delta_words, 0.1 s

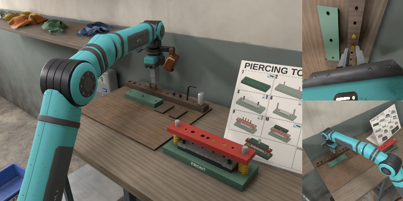R -11 487 1178, -1 100 0, 41 0 91, 20. Base. Camera 572, -3 45 89, 100 6 0

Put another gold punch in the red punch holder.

R down 18 B500500500
